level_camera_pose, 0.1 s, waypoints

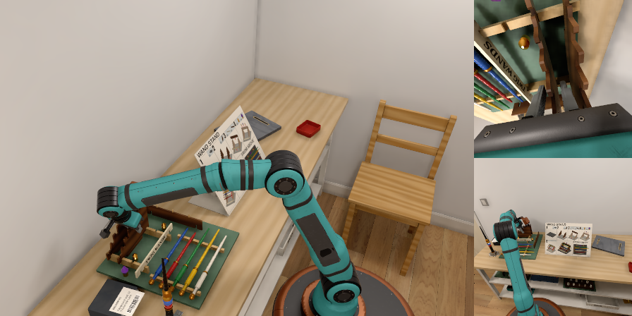R -346 1142 1089, 15 91 37, -93 0 37, 28. Camera 2004, 1 60 80, 100 -2 0
R414786522515591537407500537028

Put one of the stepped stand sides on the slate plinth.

R414787523515591537407500537028
